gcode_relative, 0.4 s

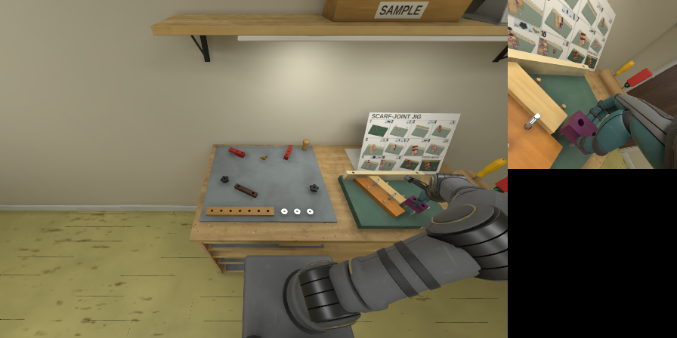R 355 -483 969, -1 0 -100, 42 -91 0, 27, tips 13 19 104, 20 58 105, 6 59 105. Base. Head 0 49. Camera 17 158 1545, 66 0 -75, 0 -100 0

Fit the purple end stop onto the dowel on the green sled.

G91 G1 X0.6 Y0.2 Z-9.1 A0.0 B0.0 C1.7 S12.0
